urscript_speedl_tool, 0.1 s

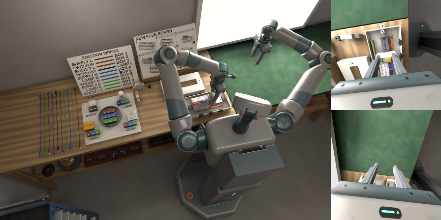R 543 1170 981, 0 100 0, 25 0 -97, 56. L 280 1294 790, 0 100 0, 25 0 -97, 44. Base. Camera 1408, -3 88 47, 100 3 0

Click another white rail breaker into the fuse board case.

speedl(in_tool([0.000, 0.000, 0.000, 0.00, 0.00, 0.00]), a=5) # right
rq_move(143) # right
speedl(in_tool([-0.003, 0.001, 0.012, 0.00, 0.00, 0.00]), a=5) # left
rq_move(187) # left
set_base([0.000, 0.000, 0.00])
